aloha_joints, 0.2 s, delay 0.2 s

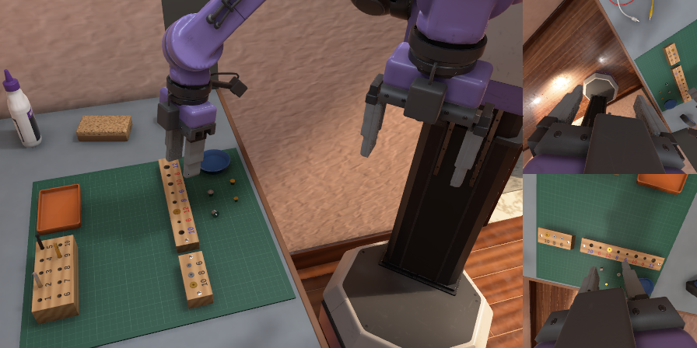R joints 141 -8 -32 104 53 -46 -17, 511 -413 129, 18 -7 -98, -36 -93 0, 44. L joints 136 -14 39 48 16 -107 73, 547 -44 318, 0 0 -100, 0 -100 0, 94. Torso joints 762. Camera 1012 8 675, -66 -35 -67, -48 88 1
[2.371, -0.246, 0.688, 0.846, 0.286, -1.876, 1.272, 1.00, 2.462, -0.146, -0.550, 1.818, 0.924, -0.807, -0.296, 0.47, 0.762]

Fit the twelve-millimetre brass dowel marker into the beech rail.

done
